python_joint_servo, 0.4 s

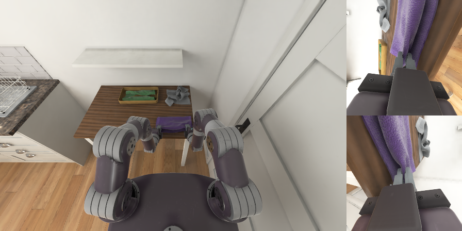R joints -9 65 39 83 -1 -73 -86, 546 -107 26, 89 16 -42, 42 0 91, 9. L joints -10 49 69 62 0 -64 -86, 533 105 28, 88 -16 -44, -44 1 -90, 12. Torso joints 817. Base. Head 0 52. Camera 19 0 845, 61 0 -79, 0 -100 0
right.servo_j([-0.160, 1.136, 0.684, 1.452, -0.016, -1.271, -1.499])
right.gripper.move(0.009)
left.servo_j([-0.172, 0.858, 1.209, 1.076, -0.008, -1.119, -1.497])
left.gripper.move(0.012)
torso.move(0.817)
base.move(0.000, 0.000, 0.000)
head.move(0.001, 0.908)

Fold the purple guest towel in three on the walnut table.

right.servo_j([-0.159, 1.142, 0.683, 1.447, -0.017, -1.271, -1.499])
right.gripper.move(0.007)
left.servo_j([-0.174, 0.869, 1.206, 1.068, -0.006, -1.119, -1.497])
left.gripper.move(0.009)
